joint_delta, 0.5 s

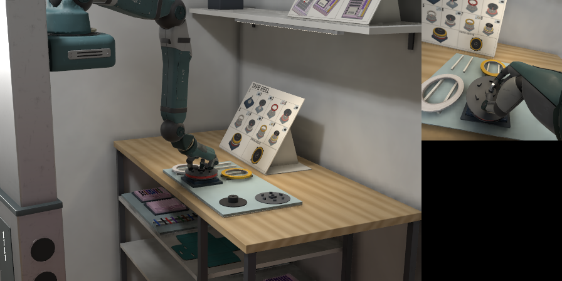R joints -13 94 91 -51 45, 541 145 51, 18 48 -86, 93 -37 -1, 11, tips 18 29 106, 18 64 108, 7 46 62. Torso joints 937. Camera -561 -1610 675, 53 81 -24, 84 -54 0

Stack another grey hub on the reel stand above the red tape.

R501497502501499499t499500500i500500501m500500500
